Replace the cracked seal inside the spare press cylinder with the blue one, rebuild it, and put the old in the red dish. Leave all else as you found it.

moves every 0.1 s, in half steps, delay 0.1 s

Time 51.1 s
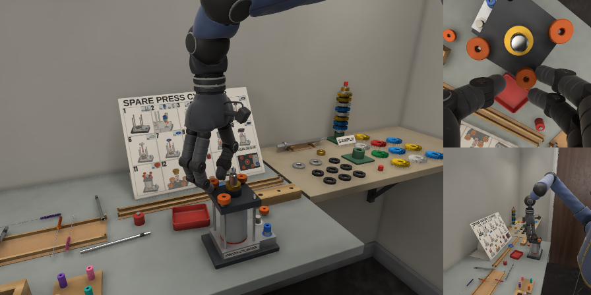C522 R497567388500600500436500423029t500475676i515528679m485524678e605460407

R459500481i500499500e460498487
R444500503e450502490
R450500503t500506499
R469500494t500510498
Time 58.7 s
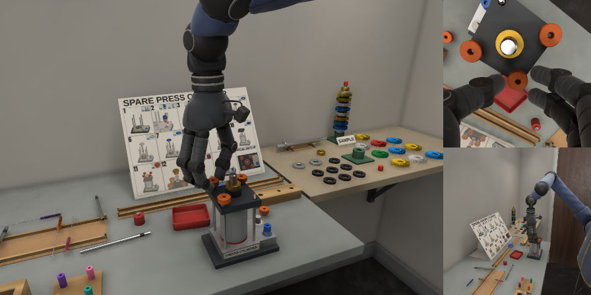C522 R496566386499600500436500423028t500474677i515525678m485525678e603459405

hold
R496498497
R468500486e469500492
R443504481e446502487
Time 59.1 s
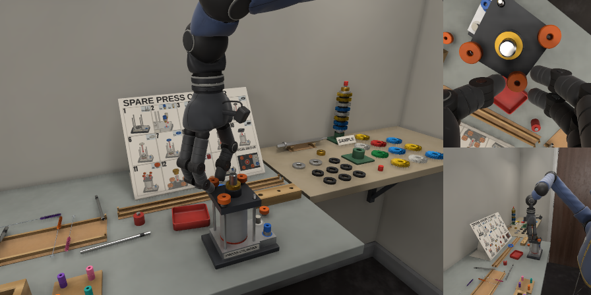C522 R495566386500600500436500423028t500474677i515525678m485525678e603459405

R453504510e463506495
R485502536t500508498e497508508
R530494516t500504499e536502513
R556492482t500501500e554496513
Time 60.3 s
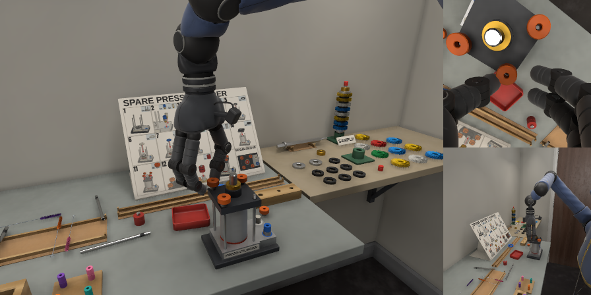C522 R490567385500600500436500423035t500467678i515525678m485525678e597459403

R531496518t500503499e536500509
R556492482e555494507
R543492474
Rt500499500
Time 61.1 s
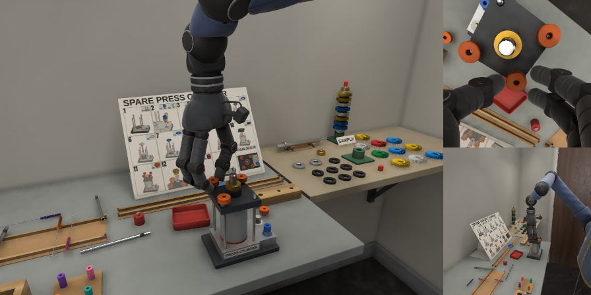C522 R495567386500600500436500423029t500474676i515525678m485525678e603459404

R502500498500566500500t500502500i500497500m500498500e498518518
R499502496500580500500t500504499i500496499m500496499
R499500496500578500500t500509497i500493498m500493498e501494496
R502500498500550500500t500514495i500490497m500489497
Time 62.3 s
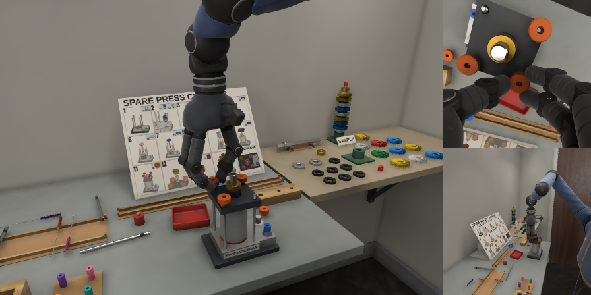C522 R496567387500600500426500433012t500481675i515518677m485514676e604456402

R496492499500406500500t500515494i500486495m500493498
R498492498500434500500e501484480
R498492498500472502500i500485494m500492497
hold
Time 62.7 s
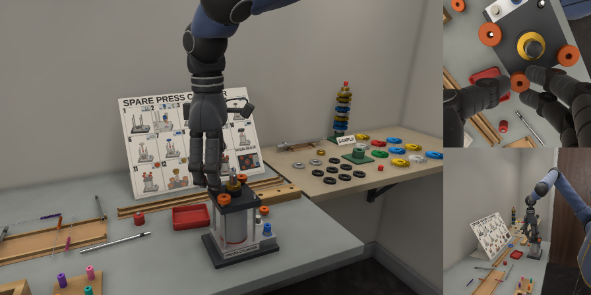C522 R495567387500600499481500402012t500482675i515519678m485514676e604452396

R500494498
R500494498502500500500t500513495i500485495
R500496498502502500500t500506498i500493498m500497499
R500498498500508500500t500499500i500501500m500501500
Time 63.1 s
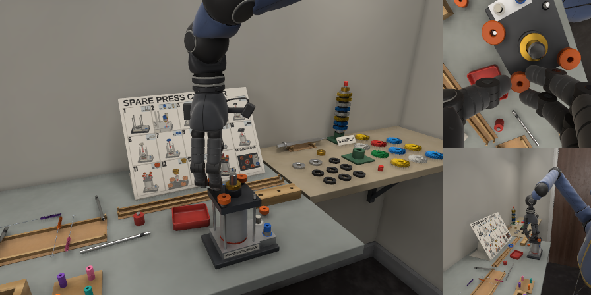C522 R495567387500600500483500401012t500482676i515519678m485514676e604451396

R500498498500534500500t500498500i500502500m500502500
R499500496500568498500t500498500i500503500m500503500e494518519
R499500496500588498500
R499500494502594500500m500501500e495524527
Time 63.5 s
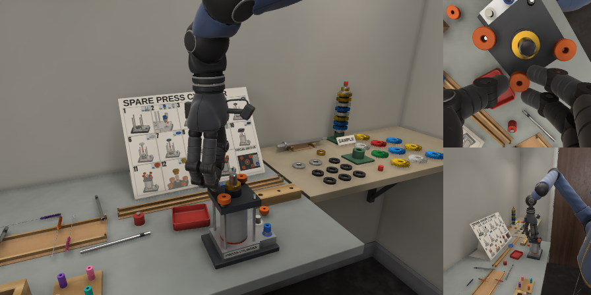C522 R495567387500600500458500409017t500479676i515521678m485516677e604453399

R501500496502596500500t500500499
R501498494500598500500e495524527
R499500496500576500500t500499500i500494499m500498501
R499498496500540500500t500498501i500494500
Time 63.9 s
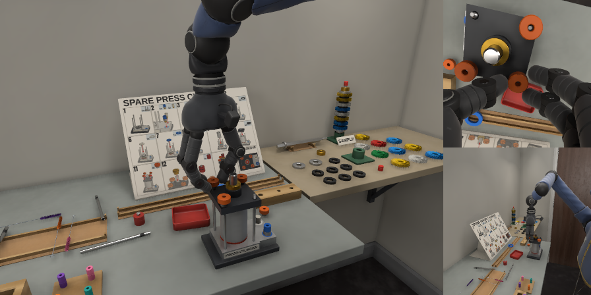C522 R496567387500600500408500460020t500478676i515522678m485517677e604458404

R502498498
R502498498500498498500t500502500i500499500m500500501
R500498498500474498500t500508498i500496498m500496499
R498498498500436500500t500514495i500490496m500491496e502486484
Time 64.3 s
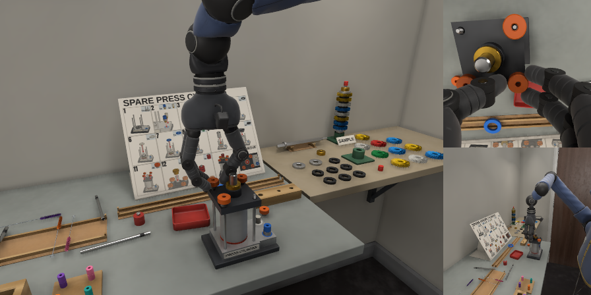C522 R496567386500600500403500477018t500476677i515519679m485516678e604460406

R498496500500412500500t500516494i500487495m500489495
R498494498500404500500e503476475
R496494501500404500500t500515494i500486495m500488496
R496494499500404500500e503476473
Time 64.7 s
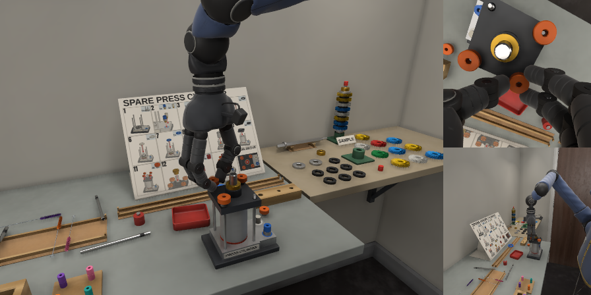C522 R496567387500600500432500427012t500481676i515517678m485514677e604455401

R496496499500414500500
R498496498500452502500
hold
hold
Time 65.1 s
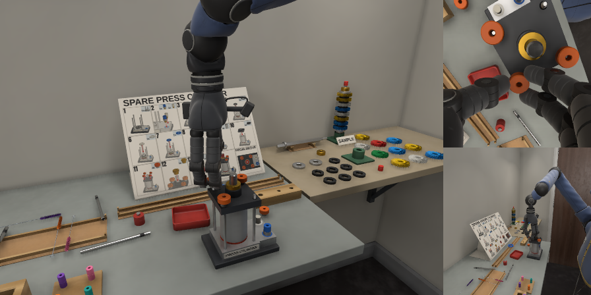C522 R495566387500600500483500401012t500481676i515517678m485514678e604451396

hold
R498482498
R500462500
R508438499t500513495i500489496m500490496e520474469
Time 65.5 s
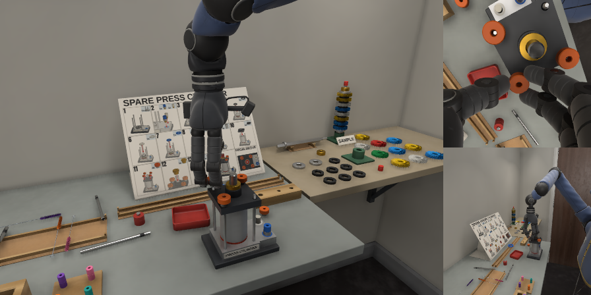C522 R495565387500600500483499401012t500481676i515517678m485514678e605451396

R523424503t500510497i500491497m500493497
R558438511
R591470518t500511496i500490497m500492497
R608508522t500513495i500489496m500490496e598504511
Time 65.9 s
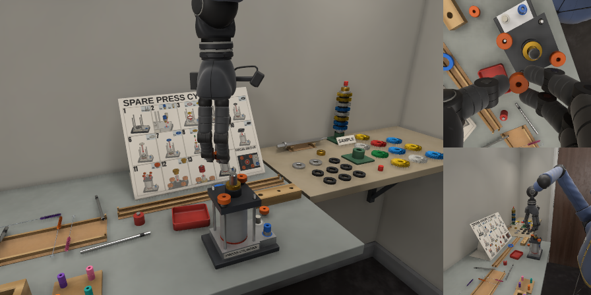C522 R502552388499600500483500401013t500480676i515517678m485514678e614446390

R608536522t500515493i500487495m500489495e595514518
R606548520t500513495i500489496m500490496
R606552520t500514494i500487495m500489496
R602560521t500515494m500489495e586534525
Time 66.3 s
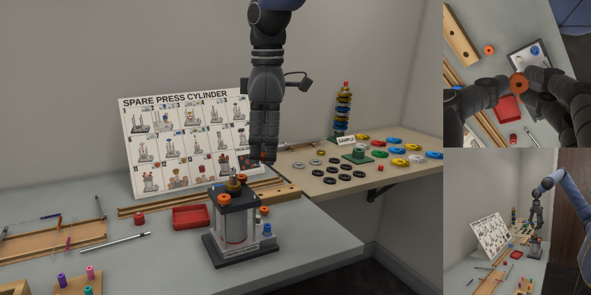C522 R525558394499600500483500401012t500481676i515517678m485514677e637449395

R595570518e576536524
R578582514e557542533
R562594512e538548541
R541602507e514550547
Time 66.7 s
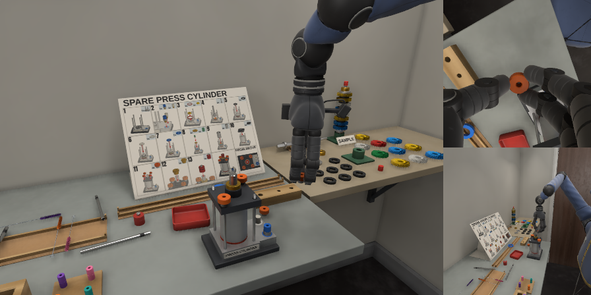C522 R546574398499600500483499401012t500481676i515517678m485514677e654457401

R524600501e494548547
R510582499e485540542
R504560497e484530530
R501538496e490520519
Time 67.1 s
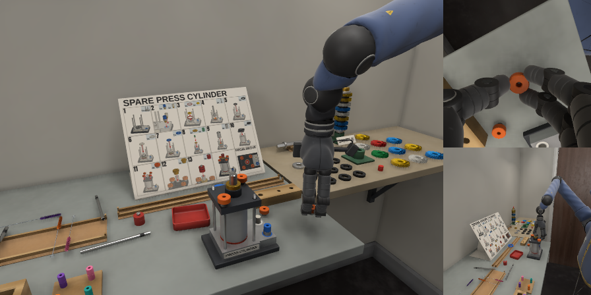C522 R552595400500600499483499401012t500481676i515517678m485514677e654467411

R499522496t500511496i500490496m500492497e494516515
Rt500504499i500496499m500497499e499510508
Rt500499500i500501500m500501500
R500498498t500498500i500502500m500502500
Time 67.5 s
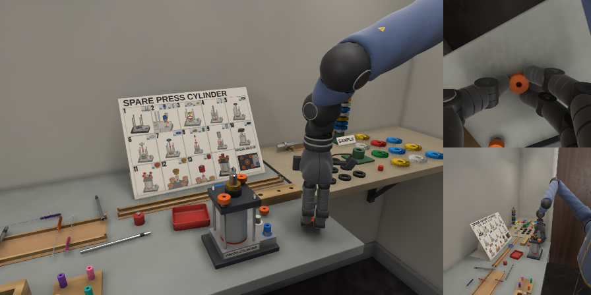C522 R552601400500600500483500401013t500480676i515517678m485514677e652469413

Rt500497500i500503500m500503500
Rt500496500i500504500m500504500
Rt500495500i500506500m500509500
Rt500498500m500507500
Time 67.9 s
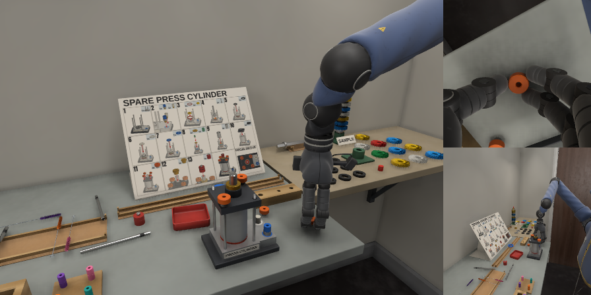C522 R553601400499600500483500401020t500477676i515521678m485517678e652469414

Rt500499500i500502500
hold
hold
hold
R498484498
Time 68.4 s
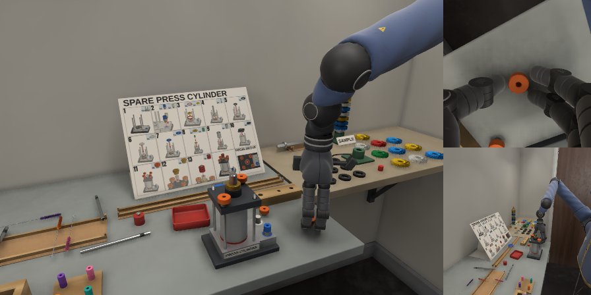C522 R553601400499600500483500401028t500474676i515524678m485524678e652469414

R498466498
R497444496
R495424495e520470465
R485406490e512458454
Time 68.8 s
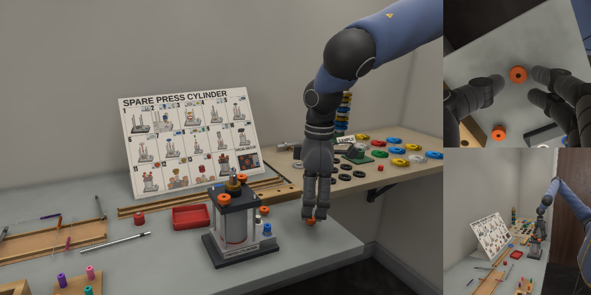C522 R552593400499600500483500401028t500474676i515524678m485524678e654467411

R470396484500496498500e500454452
R454402476500484498500e480456458
R441414469500470498500e463456463
R428428461500452500500e445458465
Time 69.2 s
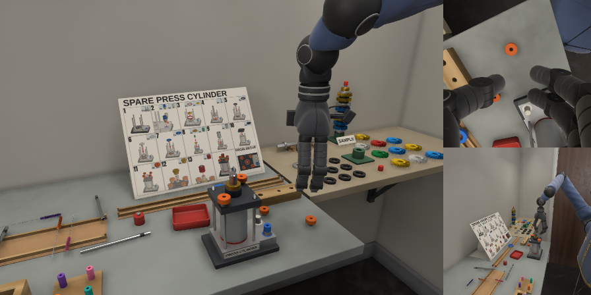C522 R545572396500600500491500400028t500474676i515524678m485524678e654457400

R415438455500440500500e431460467
R409444450500438500500e421462468
R406450448500444500500e421466468
R406452448500446500500e421470466
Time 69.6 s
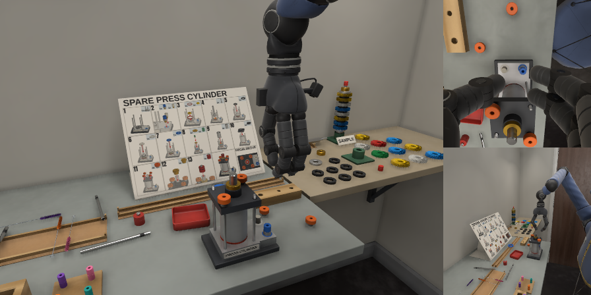C522 R527558386500600500534500406028t500474676i515524678m485524678e639447392

R408456448498446502500e424472462
R415466451498442502500
R424482458500442502500
R439516468500464502500
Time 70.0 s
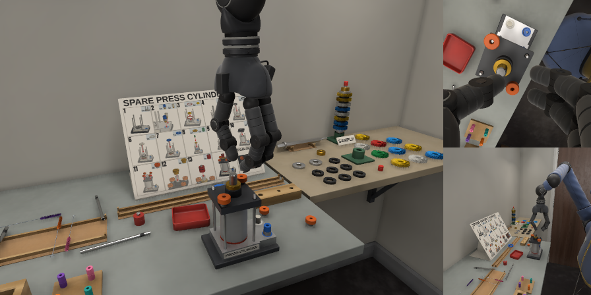C522 R508550375500600500570500428028t500474676i515524678m485524678e621440382

R458546475
R478550489
R493536495
R499518496
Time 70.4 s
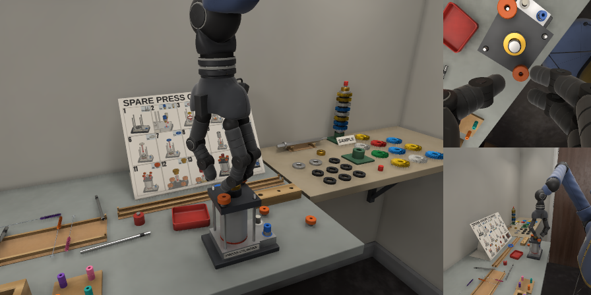C522 R500559372500600500577500436028t500474676i515524678m485524678e610442384

Re500502502
R499498496500498500500
hold
hold
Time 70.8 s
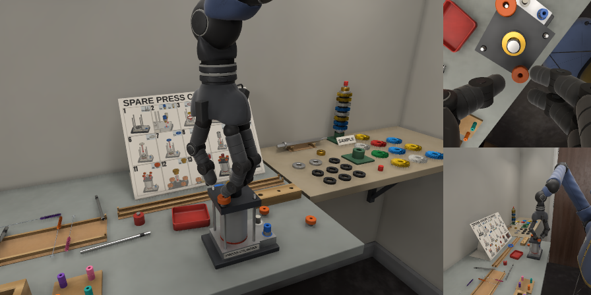C522 R500560371500600500577500437028t500474676i515524678m485524678e609442385

hold
hold
R499506496
R501514496500502500500
